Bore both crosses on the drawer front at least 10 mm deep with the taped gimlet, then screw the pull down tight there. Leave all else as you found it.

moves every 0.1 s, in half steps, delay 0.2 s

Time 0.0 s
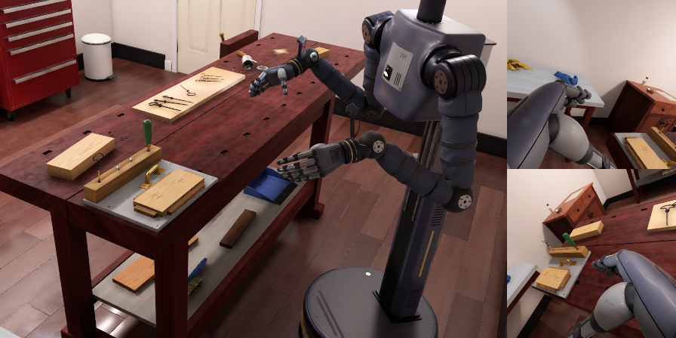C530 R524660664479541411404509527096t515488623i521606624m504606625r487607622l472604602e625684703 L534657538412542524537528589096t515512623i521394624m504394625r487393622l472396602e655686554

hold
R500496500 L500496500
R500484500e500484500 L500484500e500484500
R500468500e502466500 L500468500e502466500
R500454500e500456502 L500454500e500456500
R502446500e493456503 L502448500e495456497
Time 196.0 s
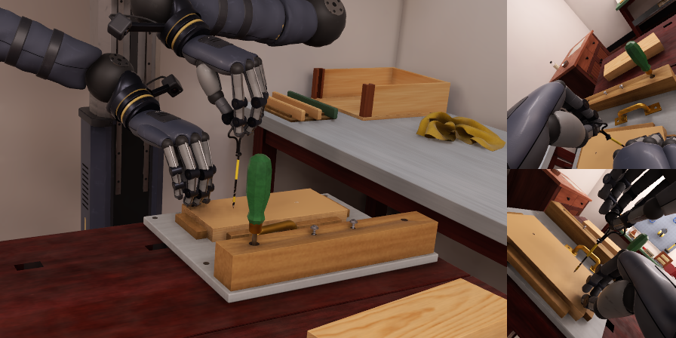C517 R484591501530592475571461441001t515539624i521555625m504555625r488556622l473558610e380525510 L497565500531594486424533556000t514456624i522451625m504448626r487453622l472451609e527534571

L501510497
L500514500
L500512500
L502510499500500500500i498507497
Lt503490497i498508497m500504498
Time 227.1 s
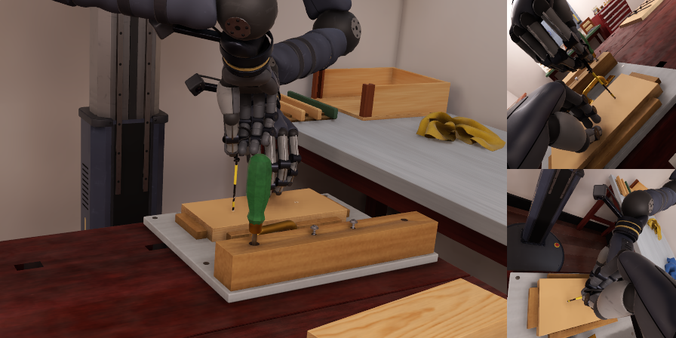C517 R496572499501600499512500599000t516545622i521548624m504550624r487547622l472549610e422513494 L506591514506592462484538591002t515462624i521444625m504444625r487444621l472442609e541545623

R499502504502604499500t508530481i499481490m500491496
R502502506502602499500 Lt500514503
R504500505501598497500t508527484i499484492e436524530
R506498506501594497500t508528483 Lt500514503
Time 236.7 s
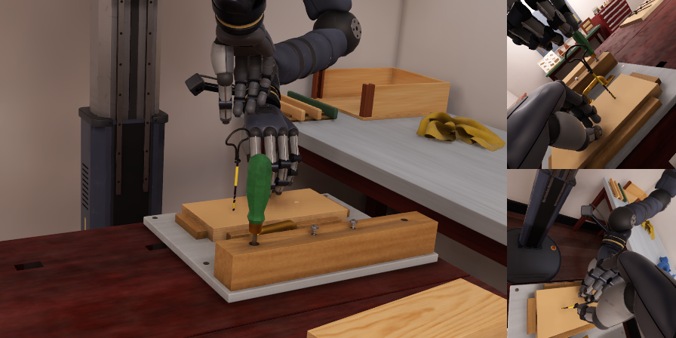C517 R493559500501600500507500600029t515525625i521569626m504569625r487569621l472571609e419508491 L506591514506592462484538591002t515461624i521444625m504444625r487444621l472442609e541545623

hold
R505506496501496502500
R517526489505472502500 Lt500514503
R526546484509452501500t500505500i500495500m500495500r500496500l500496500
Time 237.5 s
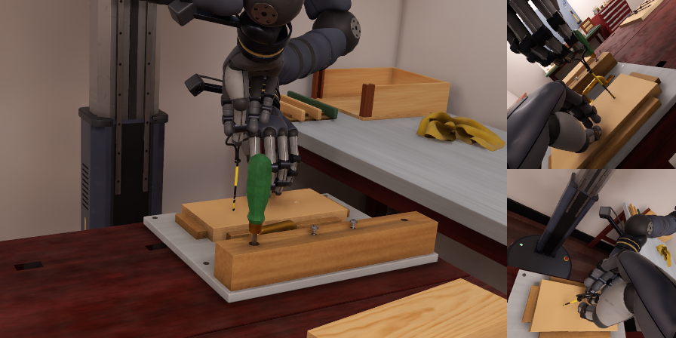C517 R497567498499600505482495598022t515528625i521565626m504566626r487566621l472568609e432509494 L506591514506592462484538591002t515461623i521444625m504444625r487444621l472442609e541545623

R498508501500502500500t500505500i500493500m500494500l500495500
R502504499500504500500t500505500i500493500m500494500r500495500l500495500 Lt500513504
R502500499500504500500t500505500i500493500m500494500r500495500l500495500
Rt500505499m500494499r500495500l500495500
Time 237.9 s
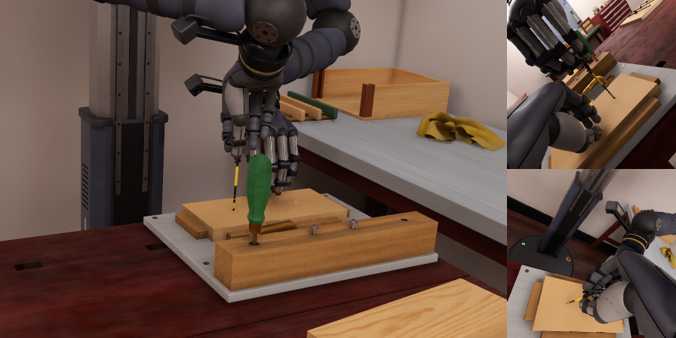C517 R496571498498600505481495598009t515534625i521558626m504559626r487559621l472562609e434510496 L506591514507592462484538591002t514461623i521444625m504444625r487444621l472442609e541545623

R499500498500504500500t500506500m500495499r500495500l500495500
Rt500504498i499495498m500498498r500492500l501491500
R501504497500504500500t502516493i499489495m500495497
R499508498500512500500t503527487i498484493m500492496
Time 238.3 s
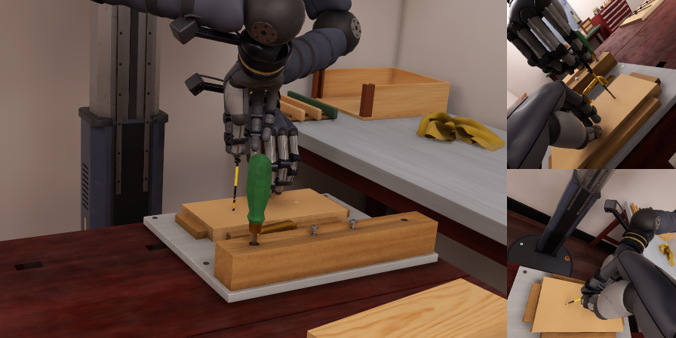C517 R497571499499600504484495599000t515539625i521552626m504553626r487553622l472556609e433510495 L506591514506592462484538591001t515460625i521444625m504444625r487444621l472442609e541545623

R498510501496548499500t504528486i498485493m500491496l500499500 Lt500515502
R494510506492586501500t503527486i497485493e402524493
R493504509494606500500t504528484i496485492m501494497e382526498
R495502510497610499500t506530481i497485491m501492495e384524508
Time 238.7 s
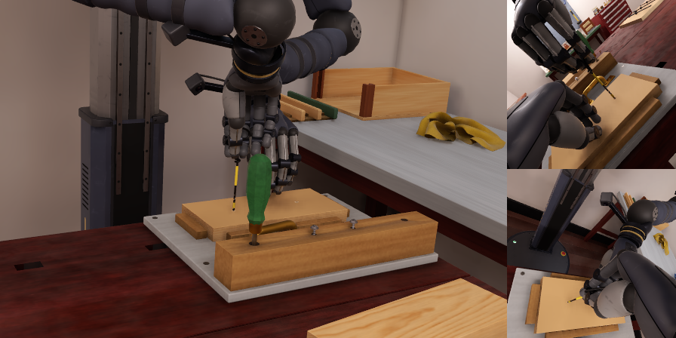C517 R496573498499600503500497600000t516546622i523546624m504549624r487547622l473549609e428512495 L506591514506592462484538591001t515461625i521444625m504444625r487444621l472442609e541545623

R498502511499610498500t508531480i497484491m502491495
R502500512501608497500m502489494
R503498509501602497500t509530481e429526532
R504498511501596497500i498484491m499490495e448532538
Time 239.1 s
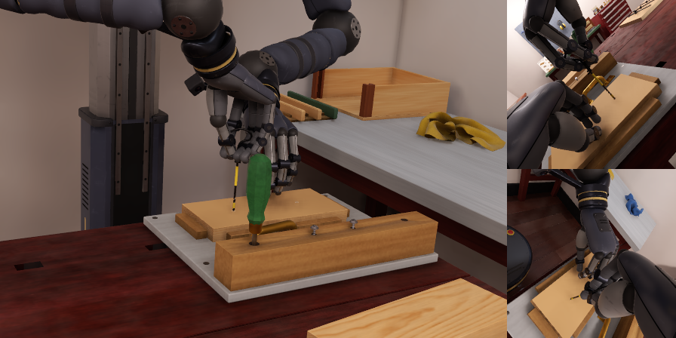C517 R495573499499600499571502570000t513548621i521543623m503551624r487547621l472549609e404517496 L506591514507592462484538591002t514461624i521444625m504444625r487444621l472442609e541545623

R505500513503594497500e466540542 Lt500513503
R507498512503594497500e484552550
R509498507501598497500
R512498504501604497500
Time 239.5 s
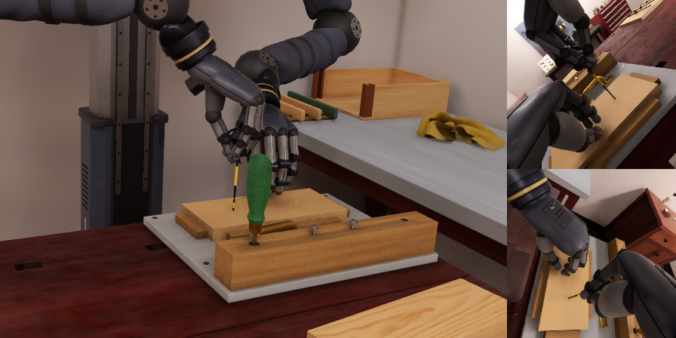C517 R495574501499600499600501505000t512548621i521544623m506551624r487547621l472549609e392523503 L506591514506592462484538591002t515462624i521444625m504444625r487444621l472442609e541545623

R511498502501610497500 Lt501513502
R513496500499612496500t511530481
R514496497499612496500
R512496493499612496500e603536573
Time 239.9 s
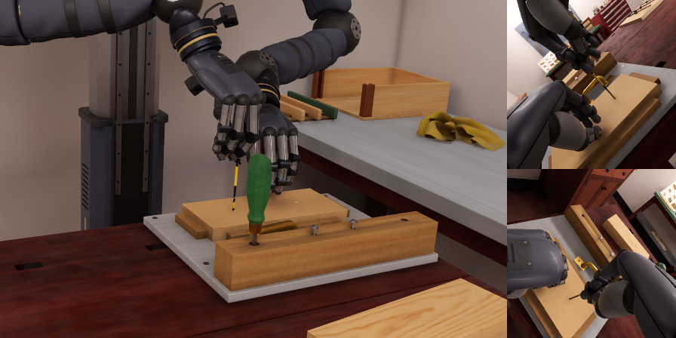C517 R496574502499600500576501436000t512548621i521544623m506551624r487547621l472549609e398537518 L506591514507592462484538591002t515461624i521444625m504444625r487444621l472442609e541545623

R510496492497598499500t508521489i499489494m499493497e595520557
R504496494497554499500t502505498i500497499m500498499e553508530
R501494496497514499500t500499500i500501500m500501500r500501500l500501500
R499490496497494497500t501498500i500503500m501503500r500503500l500503500
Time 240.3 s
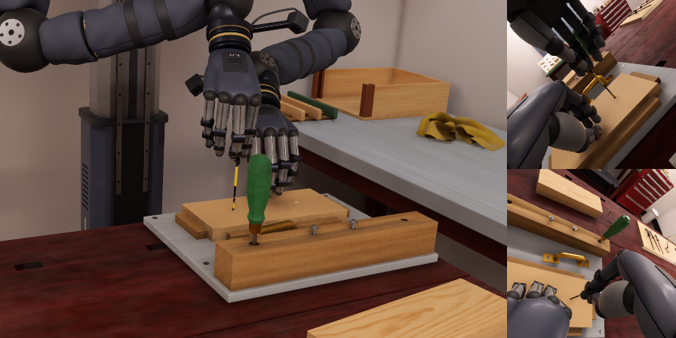C517 R498574502499600501509501400000t512548621i520544623m505551623r487547621l472549609e418546533 L506591514507592462484538591001t516461623i521444625m504444625r487444621l472442609e541545623

R499480496497482499500t501498500i500504500m501504500r500504500l500504500
R499464498499470498500t502495500i500508500m501506500r500508500l500507500
R500452500499460498500t504482501i500518501m500512500r499520500l500519500 Lt500513504
R499448503500456500500t506473501i501529499m499518499r499524501l499522500
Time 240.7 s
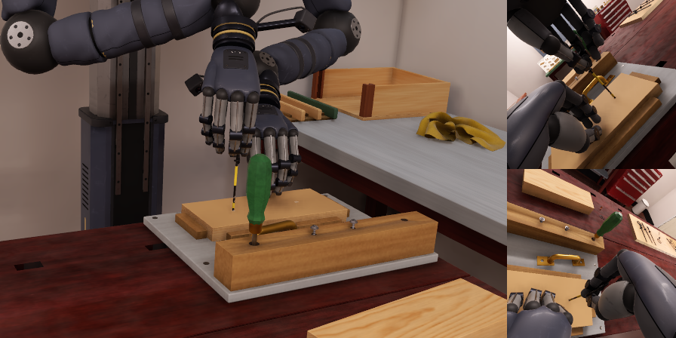C517 R498572502500600500509500400000t510544622i521548624m506555624r487549621l472552609e418546533 L506591514507592462484538591002t515461623i521444625m504444625r487444621l472442609e541545623

R494456500501446502500t505485502i500511501m498508499r501508500l500507500e462478454 Lt500512503
R493476498500420500500t501495501i500504501m498507500r501503500l501504500e432468442
R492494496500396500500t499504501m499498501e412454434
R490502497500386500500m500497501
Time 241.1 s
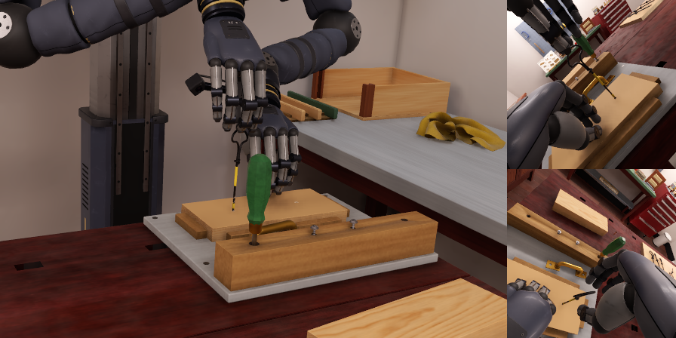C517 R498562502500600500542500409037t516521623i521572624m505573624r486570622l472571609e412543525 L506591514506592462484538591001t515460624i521444625m504444625r487444621l472442609e541545623

R490502495502386499500 Lt499514503
R493504492503392501500t500501500m500497500
R497502491502396499500
R498502490502396499500
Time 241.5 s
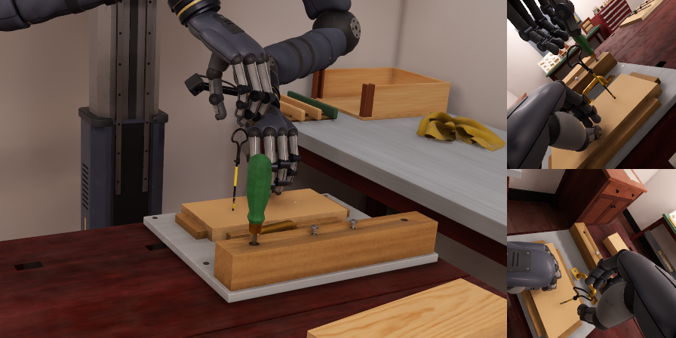C517 R496561502499600499595500468030t515524624i521569625m504570625r487569622l473571610e395531510 L506591514507592462484538591001t515461624i521444625m504444625r487444621l472442609e541545623

R498502488503396501500e539466460
R500502487503392501500e565476468
R503502490503386501500
R505502490502384499500
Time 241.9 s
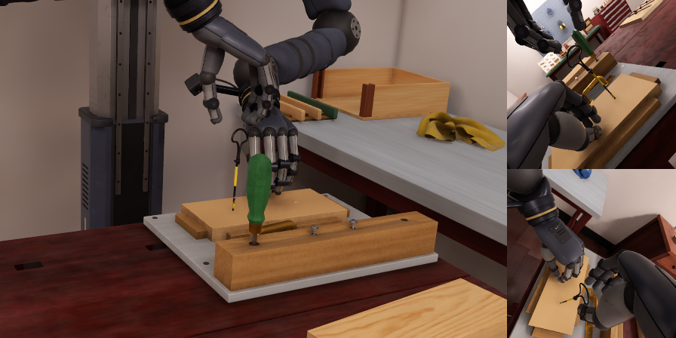C517 R495561500499600499590501543029t515525624i521569625m504569625r487569622l473572610e397520499 L506591514507592462484538591001t515461624i521444625m504444625r487444621l472442609e541545623

R505502492502384499500
R506502494501386502500
R509500495499384503500e609452495
R511500494499384503500e605426490
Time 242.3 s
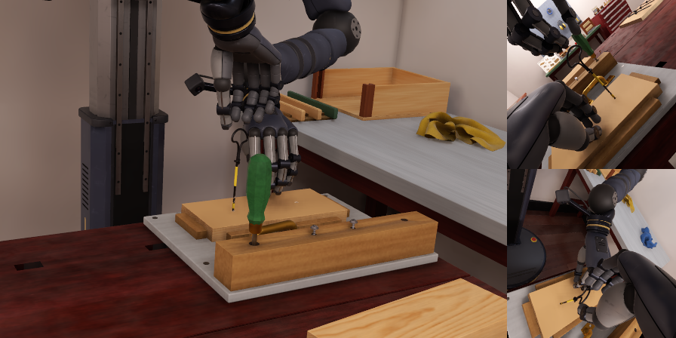C517 R495561499501600500527500596029t515525624i521569625m504569625r487569622l473572610e417514494 L506591514506592462484538591002t515461624i521444625m504444625r487444621l472442609e541545623

R509502495499388503500e596408489
R504502494501424502500e562430495 Lt500514503
R502500495500470500500
R499502498500494500500
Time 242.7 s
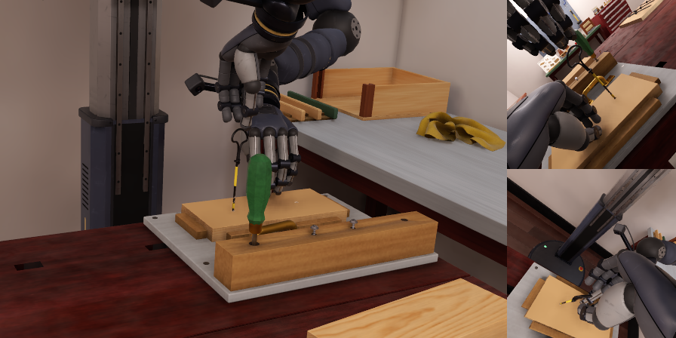C517 R497561498500600500446500584029t515525624i521569625m504569625r487569622l473572610e439500492 L506591514506592462484538591002t515461624i521444625m504444625r487444621l472442609e541545623

hold
hold
R496512495501500502500 Lt500514502
R491526493501500504500t500502500i500498500m500498500r500497500l500498500
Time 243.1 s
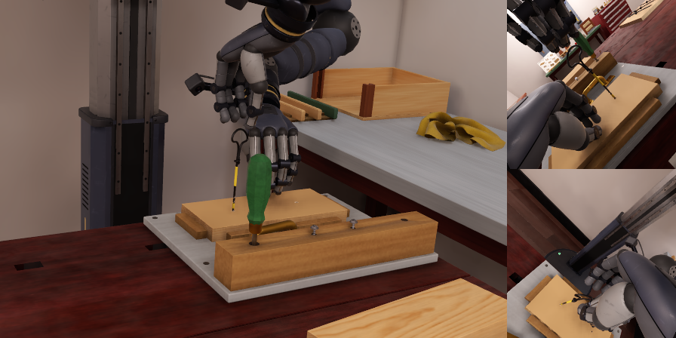C517 R497561498500600500434500576029t515525624i521569625m504569625r487569622l473572610e442496492 L506591514507592462484538591002t515461624i521444625m504444625r487444621l472442609e541545623

R490536495501500504500t500505500i500495500m500495500r500494500l500491500
R495538498i500495500l500496500
R499530498t500505500i500495500m500495500r500494500l500494499
R500520500t500504500i500495500m500495500r500494500l500494499
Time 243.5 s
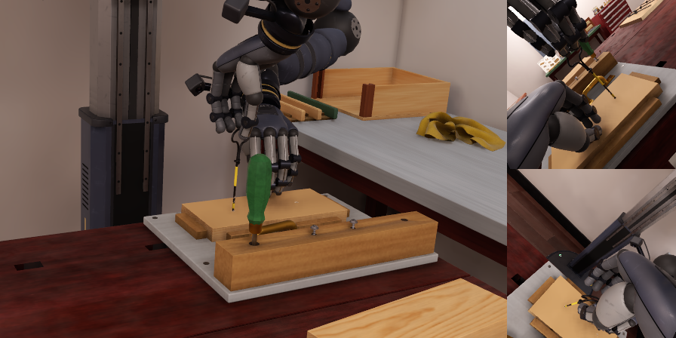C517 R495565497498600501434498576025t515526624i521567625m504567625r487567622l473569610e442498493 L506591514506592462484538591002t515461624i521444625m504444625r487444621l472442609e541545623

R500510500500502500500t500504500i500495500m500495500r500494500l500495500
R502504499500504500500t500504500i500495500m500495500r500494500l500496500
R501500497500506500500t500505500i500495500m500495500r500499499l500496500
Rt500505500i500494500m500495500l500495500
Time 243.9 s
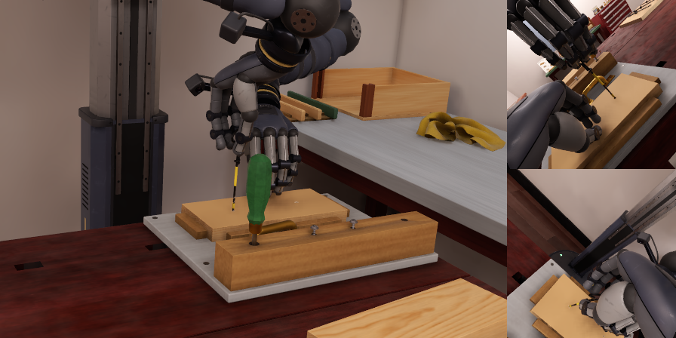C517 R495570497498600501435498576013t515532624i521561626m504560625r487560622l472561609e443501494 L506591514506592462484538591002t515461624i521444625m504444625r487444621l472442609e541545623

R501502497500504500500t500505500i500494500m500495500l500495500
R502504499500508500500t500505500i500494500m500495500l500496500
R499506503500540500500t500505500m500500499 Lt500513504
R496506506498578501500t500505498i500497498m500498498l500495500e438516482
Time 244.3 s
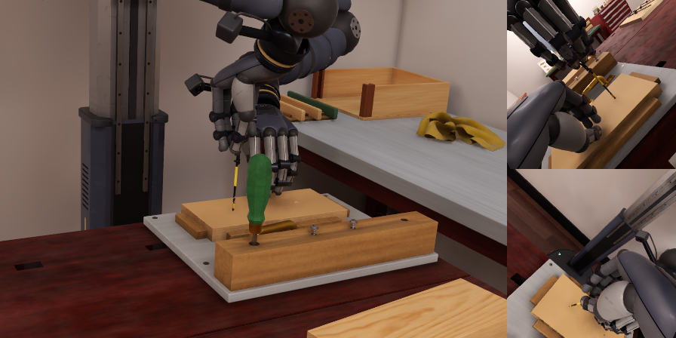C517 R495570497498600501437498578002t515538625i521554626m504555626r487560622l472556609e442501494 L506591514507592462484538591002t515461623i521444625m504444625r487444621l472442609e541545623

R497506510497600499500t503522490i499489494m500493496r501496499
R499502509497606499500t505537479i498482490m501489495r501493498e398518482
R500500511499606498500t507541475i498480489m501487494r501492497e393516488 Lt500514502
R504498511499606498500t507538477e395512493
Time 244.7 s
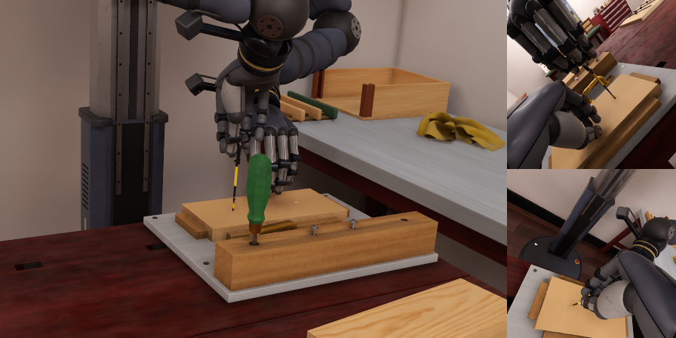C517 R494571499498600500481500598000t515539624i521549624m504555625r487561622l472551609e431504491 L506591514506592462484538591001t515461625i521444625m504444625r487444621l472442609e541545623

R509496512499606498500t508535478
R512496510497606499500
R513496508497602499500
R515496505499596496500e440518517
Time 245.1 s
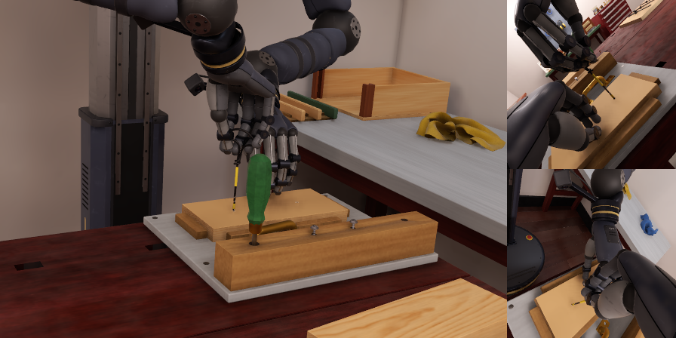C517 R494572501498600500556501583000t512545622i521549624m505552624r487558621l472549609e409507490 L506591514507592462485538591001t514461624i521444625m504444625r487444621l472442609e541545623

R516496503499592496500e451556541 Lt501514503
R515496501499594498500e467592567
R515496495497598499500e487596577
R514496493497604499500e511584572
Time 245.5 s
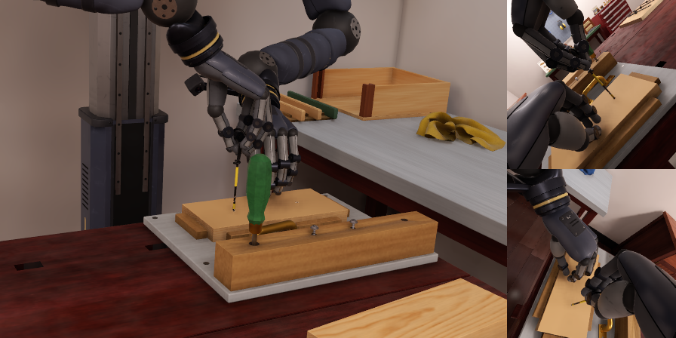C517 R496572503499600501597501526000t512545622i521549624m505552624r487558621l472549609e395513495 L506591514507592462484538591001t514461624i521444625m504444625r487444621l472442609e541545623

R515496488498606501500e533574569
R512496485498608501500m500489494e556568567
R508496482496608501500e573560567
R506498481497608503500e589548563 Lt500515503
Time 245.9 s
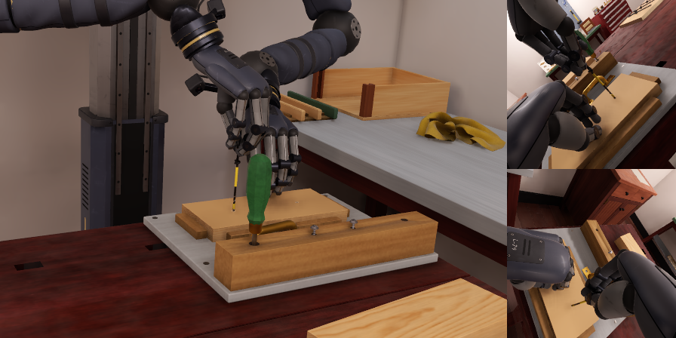C517 R499572504500600502589500454000t512545622i521548624m505552625r487559621l472549609e396531510 L506591514507592462484538591001t515460624i521444625m504444625r487444621l472442609e541545623

R500496483497592503500t509531481i498483491m502491495r501496499l500501500e582532549
Rt506514492i500497497m501500498r500504500l498508501e545514524 Lt499515503
R493496492499508504500t504487502i501518502m501517502r500512500l498520501 Lt498515503
R492490495499492504500t503473503i500525502m499523502r500516500l501526500
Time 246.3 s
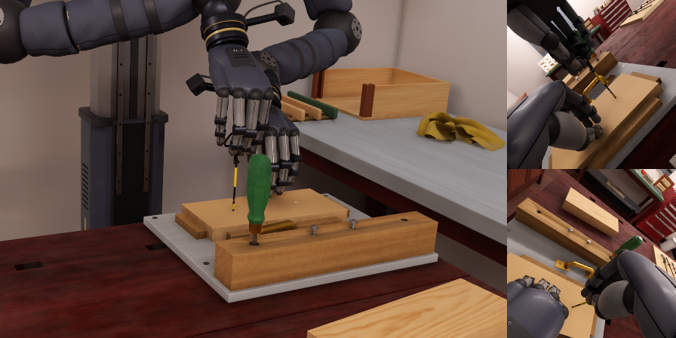C517 R501572501502600500535500406000t512546621i521547624m502551624r487558621l472549609e412542523 L506591514506592462484538591001t517461624i521444625m504444625r487444621l472442609e541545623

R493484498501482504500t502473503i500518501m500520500r500512500 Lt498515503
R498476505501468504500i499513500m501511499r500507500l502509499
R501464504501460502500t500494500r500502500l501503499
R499456504501456502500m501501500
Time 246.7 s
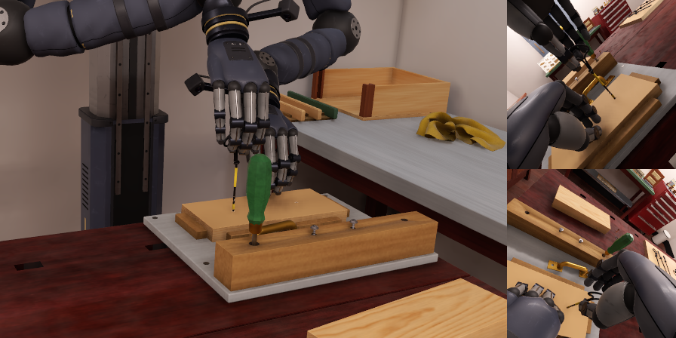C517 R500569501501600500536499407031t515524624i522569625m503572626r487574622l472574610e412541523 L506591514507592462484538591002t514461624i521444625m504444625r487444621l472442609e541545623

R497460503500446500500t500506500i500496500m500496500r500495500l500495500
R493480505500420500500e442454446
R491496503503398501500m500496500r500495500
R488502502503390501500t500499500i500501500m500499500
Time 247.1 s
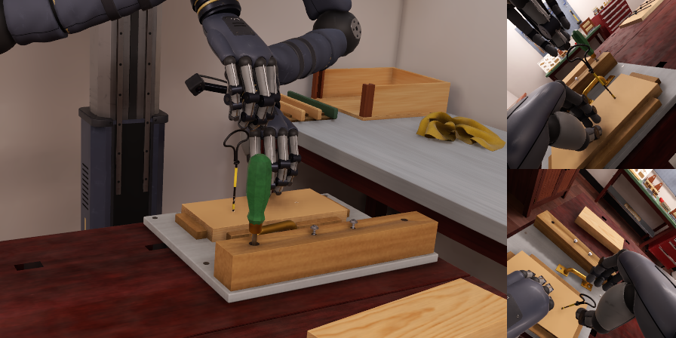C517 R500560502500600499565500424040t515519624i521574625m504575625r487575622l473576609e406537516 L506591514506592462484538591001t515461624i521444625m504444625r487444621l472442609e541545623

R488502502502390499500t500508498i500496499m500499500
R489502500502394499500t500501500i500499500
R490500497502396499500t501509498i500495499m500498500e508422440
R491502493502398499500t500497501i500501501e529428445 Lt499515502
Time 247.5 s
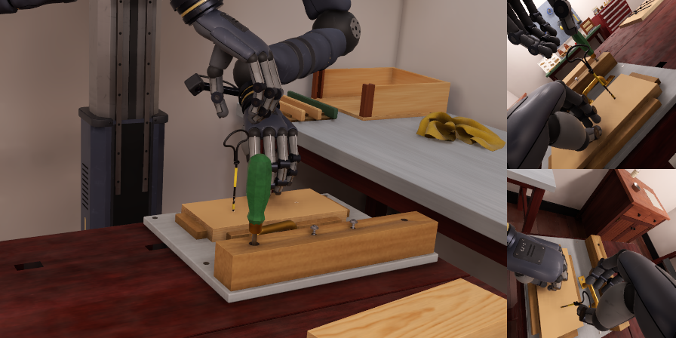C517 R497560503499600499600501493031t515524624i521570625m504571625r487570622l472572609e395523503 L506591514507592462484538591001t515461624i521444625m504444625r487444621l472442609e541545623

R491502486502400499500t501510498i500495499m500497500
R494502489503394501500t499496501i500502500m500499500
R497500491501390502500
R498500488501388502500i500504501 Lt500515503
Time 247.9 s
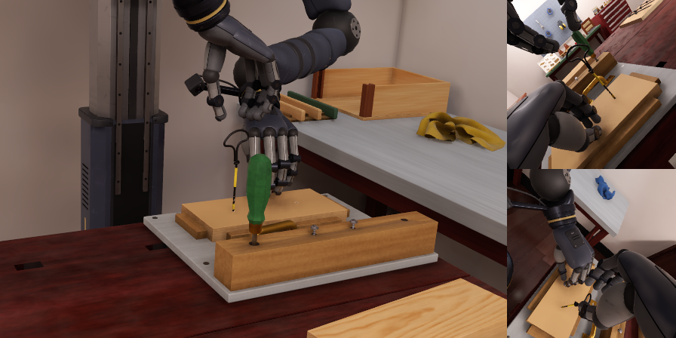C517 R495560502500600499577500564024t515529623i521567625m504569625r487570622l472572609e400511493 L506591514507592462484538591002t515461624i521444625m504444625r487444621l472442609e541545623

R498502488501388502500
R500502487501388502500
R502502489501392502500e599462502
R503500490499428503500e564464500 Lt500514504
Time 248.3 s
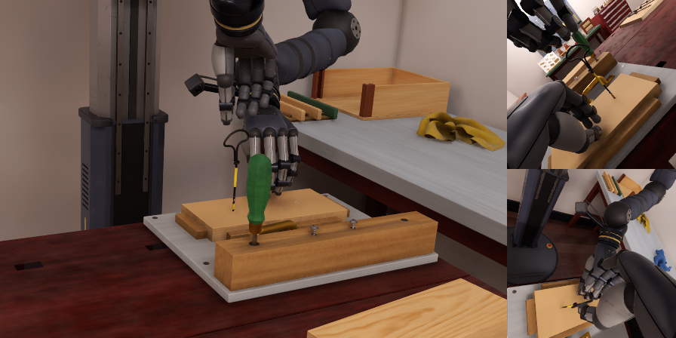C517 R494560500501600500506500600028t515526624i521569625m504569625r487570622l472572609e420507490 L506591514506592462484538591002t515461623i521444625m504444625r487444621l472442609e541545623

hold
hold
R497502499500500500500
Lt499515503
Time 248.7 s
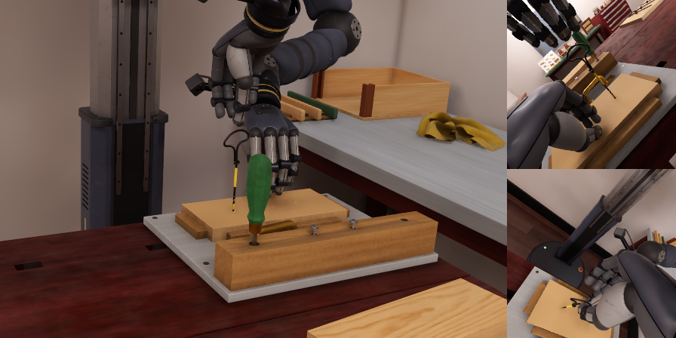C517 R494559498500600500455500589029t515525624i521569625m504569625r487570622l472572609e433501491 L506591514506592462484538591001t516461624i521444625m504444625r487444621l472442609e541545623

R501504497500498500500
R500522489504490501500
R495544481510480498500t500503500i500496500m500498500r500497500l500497500e522504509 Lt499515502
R496550484508484499500t500505500i500495500m500491500r500495500l500495500
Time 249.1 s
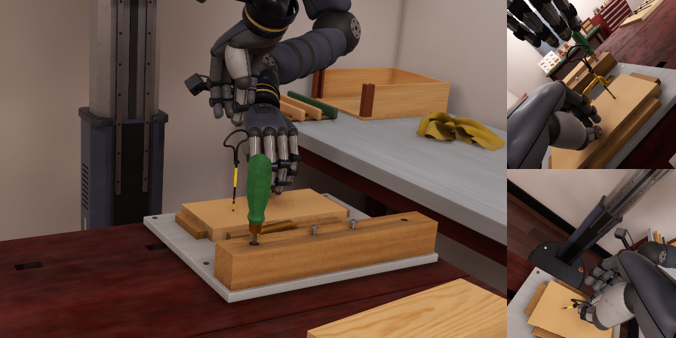C517 R494560498500600500455500589029t515525624i521569625m504569625r487570622l472572609e433501491 L506591514507592462484538591001t515461624i521444625m504444625r487444621l472442609e541545623

R499542492i500495500m500496500r500495500l500495500
R500530500500498500500t500504500i500495500m500496500r500495500l500495500
R500518500t500503500i500495500m500496500r500495500l500495500
R500508500500502500500t500503500i500495500r500495500l500495500
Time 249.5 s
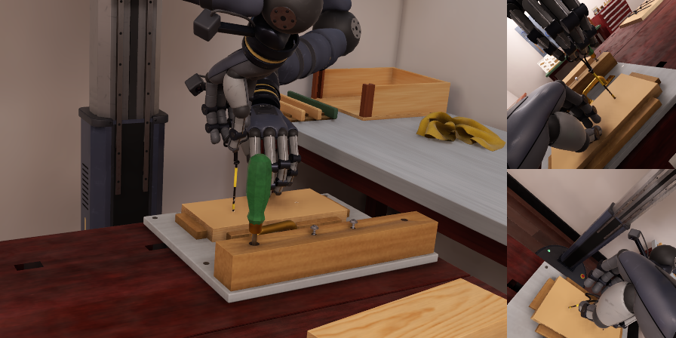C517 R493569496500600505446496584019t515529624i521565625m504563625r487565622l472567609e437503493 L506591514506592462484538591002t515461624i521444625m504444625r487444621l472442609e541545623

R500502500500504500500t500503500i500494500m500496500r500495500l500495500
R502500499500504500500t500504500i500494500m500496500r500495500l500494500
R500500500500504500500t500504500i500494499m500496500r500495500l500494500
R500502500500506500500t500504500i500494499m500495500r500495500l500494500
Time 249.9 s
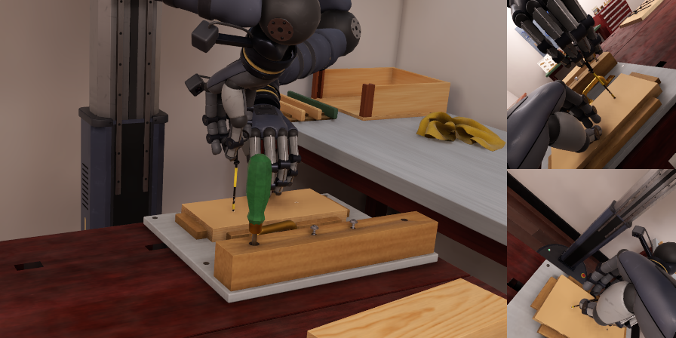C517 R493571496501600505447496585011t515533624i521559626m504559625r487559622l472561609e438504494 L506591514506592462484538591002t515461624i521444625m504444625r487444621l472442609e541545623

R500504500500510500500t500504500m500495500r500495500l501495500
R499506504499544503500t500504500i500497500m500495500
R498506511499586504500t500504500m500501500e425518487 Lt499514504
R497504516499610504500t500505500
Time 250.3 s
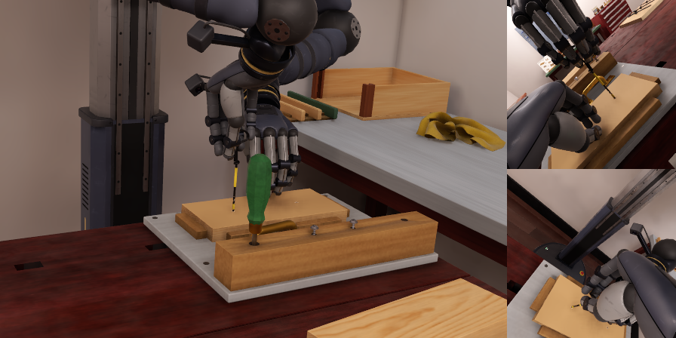C517 R493571496501600505451496587000t515538624i521552625m504554625r487553622l472554609e436505494 L506591514506592462484538591002t515461624i521444625m504444625r487444621l472442609e541545623

R499502515501614504500t502515494i499494497m501495497r500495500l500496500
R504500518501614504500t505533484i499486493m501490496r501495498
R509500518499612504500t507543473i498480489m501485493r502492496e396512506 Lt500514502
R514496514499606503500t506539476m501487494r502492496
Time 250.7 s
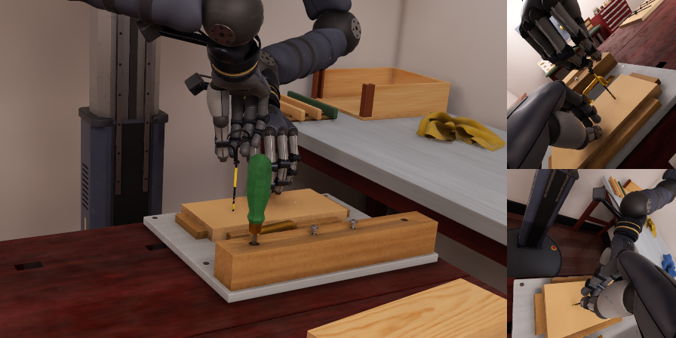C517 R493572499500600504521497598000t514538625i521549625m504555625r487552623l473552610e417510492 L506591514506592462484538591002t514461625i521444625m504444625r487444621l472442609e541545623

R519494510500600500500i495483490m501489494r501496498
R522494507500596500500t508532479i497483490e446530528
R524494506498594501500e463568556
R523494500498596501500r500498499e481578564
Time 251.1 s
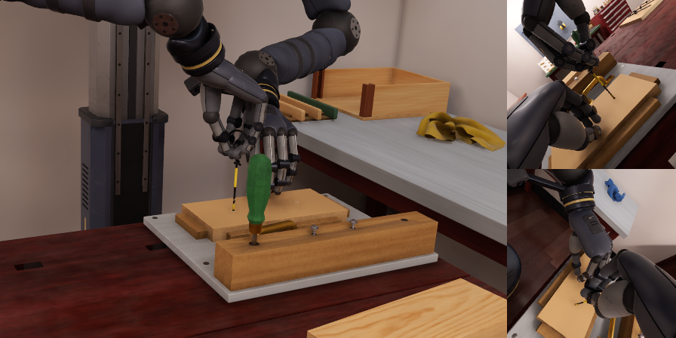C517 R494573503499600503584499554000t513547621i521547623m505551625r488547620l473549609e398512493 L506591514507592462485538591001t514461624i521444625m504444625r487444621l472442609e541545623

R522494496498598501500e501568561 Lt501515503
R523494492497600503500
R522494485497604503500
R521494482497610503500
